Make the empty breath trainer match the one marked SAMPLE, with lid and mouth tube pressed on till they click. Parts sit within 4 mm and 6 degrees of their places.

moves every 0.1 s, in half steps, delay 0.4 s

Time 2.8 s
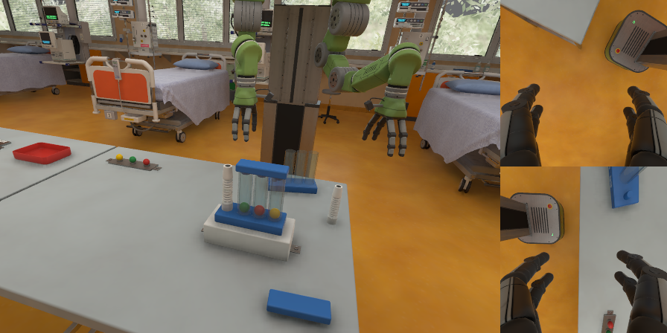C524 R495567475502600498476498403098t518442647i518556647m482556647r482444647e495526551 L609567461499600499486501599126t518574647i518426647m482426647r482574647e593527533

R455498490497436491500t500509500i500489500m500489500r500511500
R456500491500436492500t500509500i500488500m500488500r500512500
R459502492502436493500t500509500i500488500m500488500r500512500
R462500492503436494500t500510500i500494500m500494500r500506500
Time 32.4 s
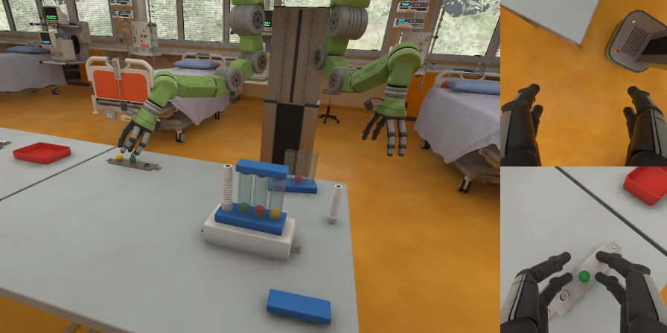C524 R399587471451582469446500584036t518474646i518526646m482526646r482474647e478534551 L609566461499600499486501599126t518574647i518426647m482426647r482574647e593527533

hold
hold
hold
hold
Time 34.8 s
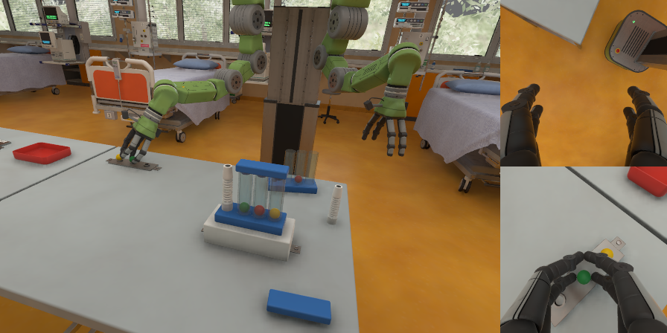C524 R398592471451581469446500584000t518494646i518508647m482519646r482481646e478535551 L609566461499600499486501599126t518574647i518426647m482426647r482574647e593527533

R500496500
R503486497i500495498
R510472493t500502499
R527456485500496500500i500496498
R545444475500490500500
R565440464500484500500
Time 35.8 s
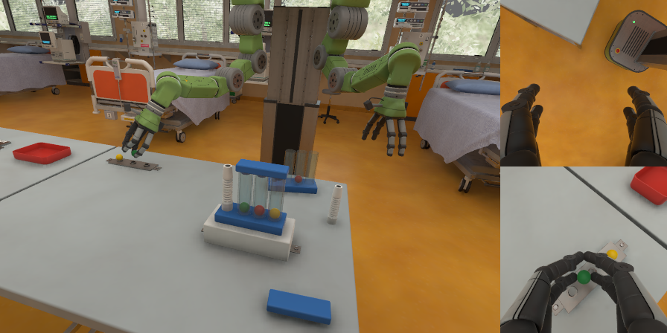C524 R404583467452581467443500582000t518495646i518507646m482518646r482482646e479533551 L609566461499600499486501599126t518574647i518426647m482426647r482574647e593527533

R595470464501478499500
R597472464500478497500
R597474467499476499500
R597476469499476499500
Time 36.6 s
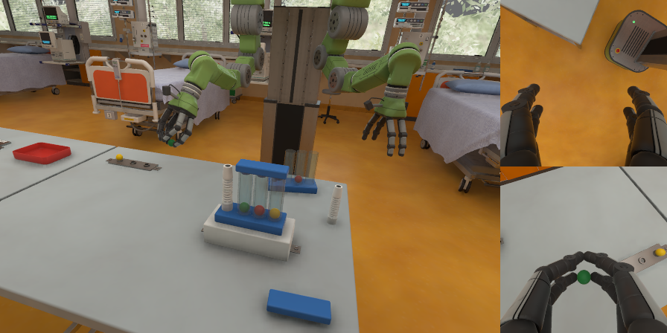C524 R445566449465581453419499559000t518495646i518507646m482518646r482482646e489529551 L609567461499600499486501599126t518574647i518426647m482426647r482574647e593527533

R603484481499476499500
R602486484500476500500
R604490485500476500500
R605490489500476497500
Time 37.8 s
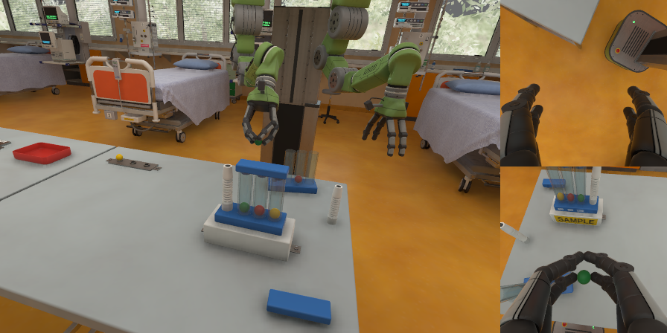C524 R511559437492581442401499513000t518494646i518507646m482518646r482482646e500528547 L609566461499600499486501599126t518574647i518426647m482426647r482574647e593527533

R522518506499494499500
R507510504
hold
R500500503
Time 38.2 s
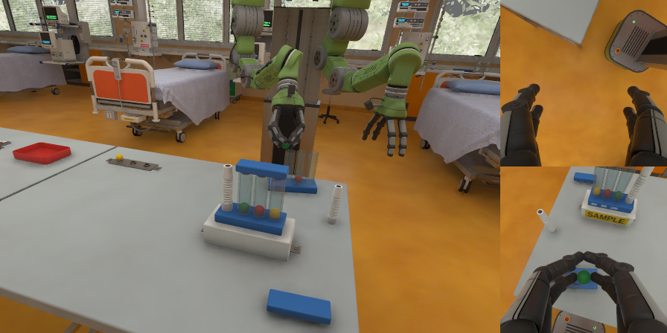C524 R532562438501581442400499498000t518494646i518507646m482518646r482482646e505530545 L609567461499600499486501599126t518574647i518426647m482426647r482574647e593527533

hold
hold
Rr500504499
hold
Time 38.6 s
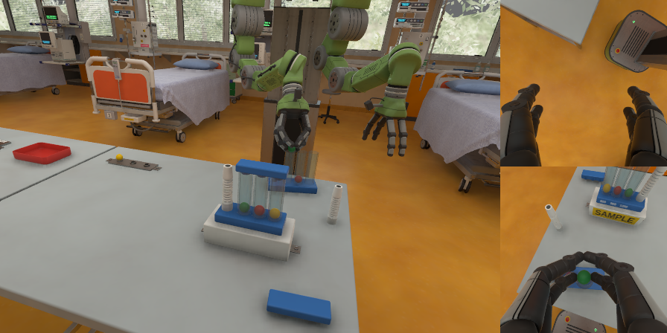C524 R533563439502581442400500496000t518494646i518507646m482518646r482482646e505530545 L609567461499600499486501599126t518574647i518426647m482426647r482574647e593527533

hold
hold
hold
R497500503
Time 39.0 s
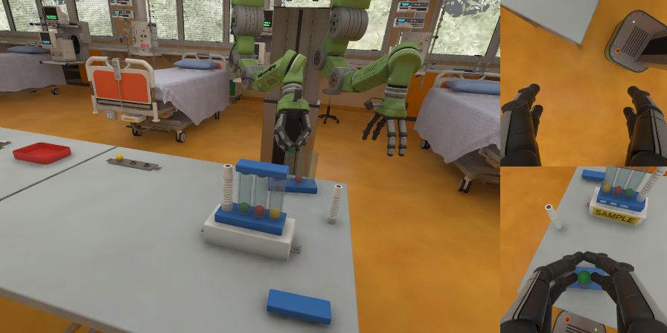C524 R534563439502581442400500496000t518494646i518507646m482518647r482483646e505530545 L609567461499600499486501599126t518574647i518426647m482426647r482574647e593527533

hold
hold
Rt500502499
hold
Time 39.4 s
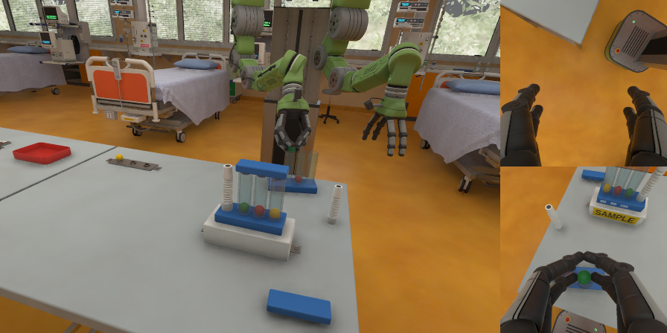C524 R534563439502581442400500496000t518494646i518507646m482518647r482483646e505530545 L609567461499600499486501599126t518574647i518426647m482426647r482574647e593527533

hold
hold
hold
hold
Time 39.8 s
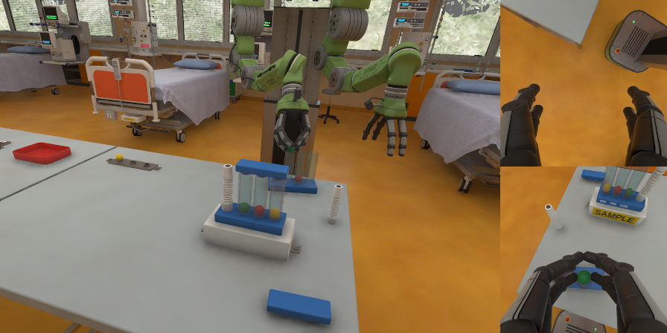C524 R533564439502581442400500496000t518494646i518507646m482518647r482483646e505530546 L609567461499600499486501599126t518574647i518426647m482426647r482574647e593527533

hold
hold
hold
hold
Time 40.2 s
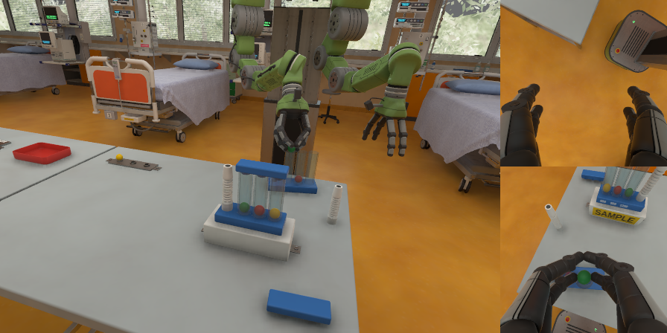C524 R533564439502581442400500496000t518494646i518507646m482518647r482483646e505530546 L609567461499600499486501599126t518574647i518426647m482426647r482574647e593527533

hold
hold
hold
hold
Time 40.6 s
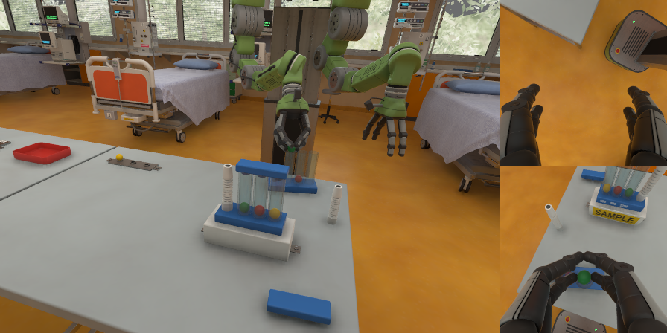C524 R533564439502581442400500496000t518494646i518507646m482518647r482483646e505530546 L609567461499600499486501599126t518574647i518426647m482426647r482574647e593527533

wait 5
R498498507
R498496510
R498494507
R498494504500500500500
hold
hold
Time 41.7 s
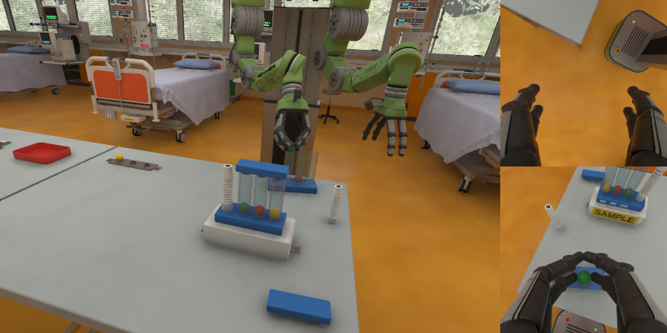C524 R533564439502581442400500496000t518494646i518507646m482518647r482483646e505530546 L609567461499600499486501599126t518574647i518426647m482426647r482574647e593527533

hold
hold
hold
hold
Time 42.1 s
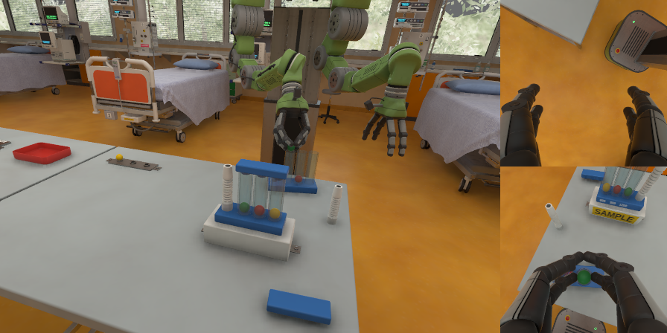C524 R533563440502581442400500496000t518494646i518507646m482518647r482482646e505530546 L609567461499600499486501599126t518574647i518426647m482426647r482574647e593527533

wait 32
Ri500497499
Rt500500499i500499499r500503499
Rt500492500i500507500m500500499r500499499
Rt500483501i500516501m500506500r500494500
Rt500481501i500519501m500508500r500492500
hold
Rt500495500i500507500
Ri500502500
Rt500501500
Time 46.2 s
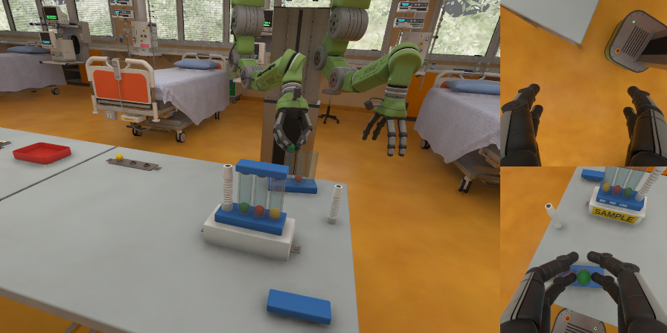C524 R533563440502581442400500496019t518482646i518517646m482521646r482479646e505530546 L609567461499600499486501599126t518574647i518426647m482426647r482574647e593527533

hold
R499496501
R494492503
R484484501500504500500
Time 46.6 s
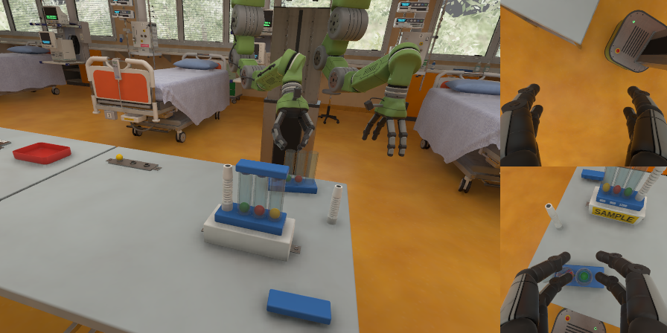C524 R533563440502581442400500496037t518473647i518526647m482526646r482474646e505530546 L609567461499600499486501599126t518574647i518426647m482426647r482574647e593527533

R463480499500508500500
R434482499500514500500
R411488501500518500500
R395492502500522500500
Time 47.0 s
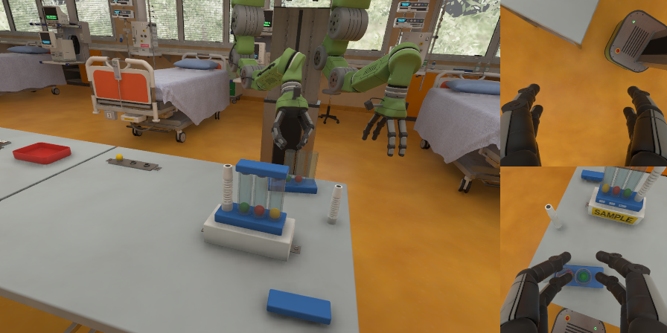C524 R532561440502581442400500497036t518474647i518526647m482526646r482474646e504530546 L609567461499600499486501599126t518574647i518426647m482426647r482574647e593527533

R388496503500524500500
R389502508500524500500
R389504510499526501500
R389506513500526503500
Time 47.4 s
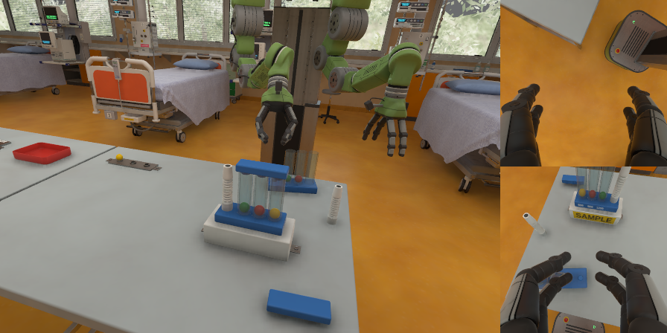C524 R514559439495581442400500509036t518474647i518526647m482526646r482474646e500529548 L609567461499600499486501599126t518574647i518426647m482426647r482574647e593527533

R389508516501526501500
R390508517500526500500
R390510520499526501500e483498508
R393510523500524503500
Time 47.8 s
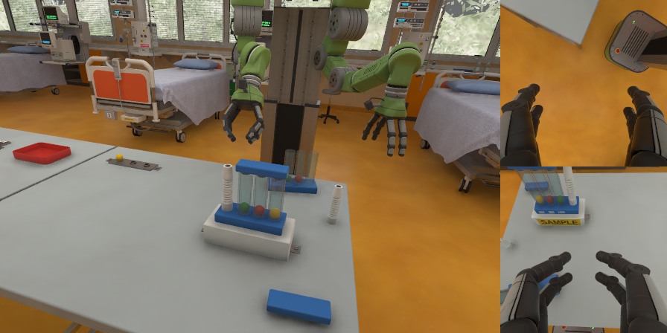C524 R490560440484581444404500527036t518474647i518526647m482526646r482474646e496531550 L609567461499600499486501599126t518574647i518426647m482426647r482574647e593527533

R393510526500524503500
R393514526499526501500
R393514529499526501500
R394514530501524501500
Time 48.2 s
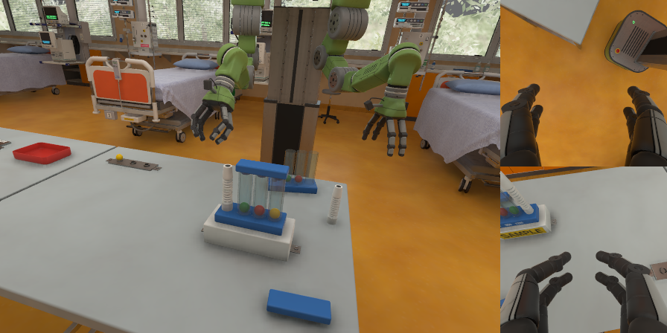C524 R469561444475581447410500543036t518474647i518526647m482526646r482474646e493531551 L609566461499600499486501599126t518574647i518426647m482426647r482574647e593527533

R394514533500524503500
R396514535499524501500
R398518538499524501500
R400518539500524503500
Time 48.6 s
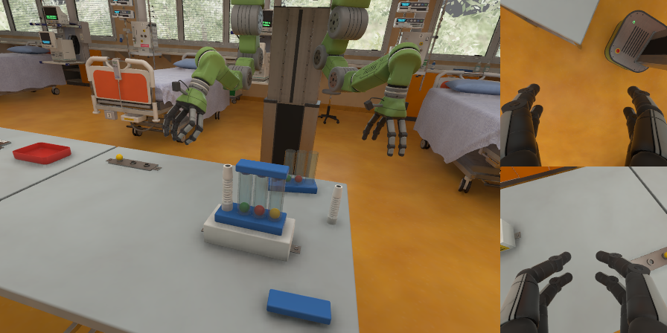C524 R445565449466581452419500558036t518474647i518526647m482526646r482474646e489532551 L609566461499600499486501599126t518574647i518426647m482426647r482574647e593527533

R400520542501524501500
R399522545500524500500
R404522546499522501500
R406526549500522503500
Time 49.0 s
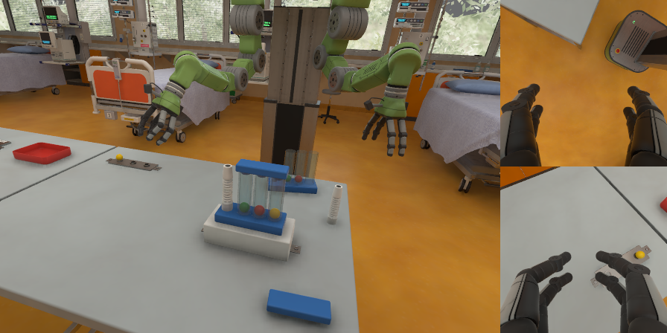C524 R422569457458581459430500572036t518474647i518526647m482526646r482474646e484533550 L609566461499600499486501599126t518574647i518426647m482426647r482574647e593527533

R415528547500520503500
R428528540500516503500
R448528532500512500500
R471524522500508500500
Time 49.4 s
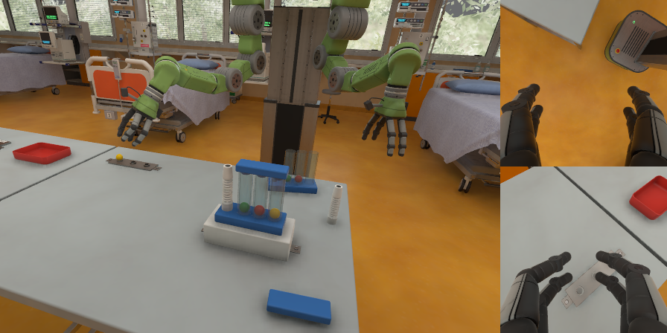C524 R400574466452581466443500582036t518474647i518526647m482526646r482474646e478534548 L609566461499600499486501599126t518574647i518426647m482426647r482574647e593527533

R487518512
hold
hold
hold
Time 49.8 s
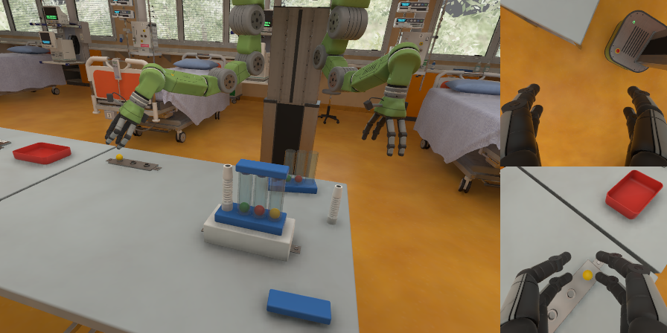C524 R386580474448581472453500588036t518474647i518526647m482526646r482474646e472535547 L609566461499600499486501599126t518574647i518426647m482426647r482574647e593527533

hold
hold
hold
hold
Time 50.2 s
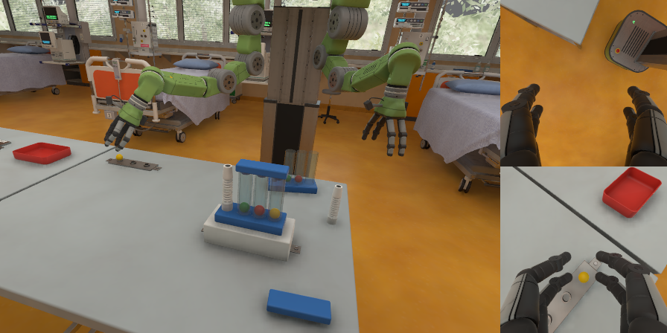C524 R385582475448581473453500589036t518474647i518526647m482526646r482474646e471535548 L609566461499600499486501599126t518574647i518426647m482426647r482574647e593527533

hold
hold
R503498500
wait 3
R501510501
R501524501
R501534501
